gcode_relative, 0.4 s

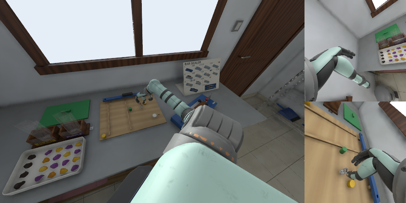R 456 -454 878, 0 1 -100, 94 34 0, 28, tips 13 19 104, 20 60 105, 6 60 105. L 388 328 1344, 0 0 -100, -100 0 0, 81, tips 13 10 103, 18 -89 104, 3 -90 105. Base. Head -52 44. Camera 71 -65 1450, 40 -57 -72, -79 -62 4

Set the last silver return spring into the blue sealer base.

T1 G91 G1 X-2.1 Y0.1 Z0.7 A0.0 B0.0 C0.0 S28.3
